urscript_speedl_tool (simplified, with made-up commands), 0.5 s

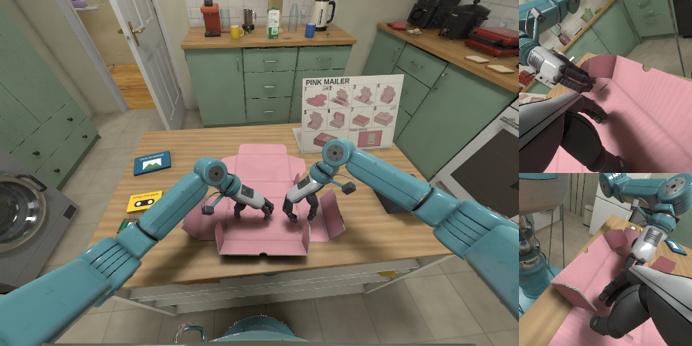R 129 517 278, 18 93 -31, -98 20 3, 29, tips 15 25 124, 21 69 126, 4 69 125. L -24 553 303, -2 100 -1, -100 -2 0, 76, tips 16 -2 125, 21 -91 125, 4 -95 126. Base. Head 0 49. Camera 1379, 0 75 66, 100 0 0

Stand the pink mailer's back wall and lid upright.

right: speedl(in_tool([-0.049, 0.031, -0.033, -0.16, -0.22, 0.17]), a=5)
right: rq_move(152)
right: set_thumb([0.000, -0.011, 0.000])
right: set_index([0.000, 0.011, 0.000])
right: set_middle([0.000, 0.011, 0.000])
left: speedl(in_tool([-0.041, 0.044, -0.106, 0.01, 0.14, 0.01]), a=5)
left: rq_move(99)
left: set_thumb([0.000, -0.006, -0.002])
left: set_index([0.000, 0.010, -0.001])
left: set_middle([0.000, 0.019, -0.001])
set_base([0.000, 0.000, 0.000])
set_head([0.00, 0.00])
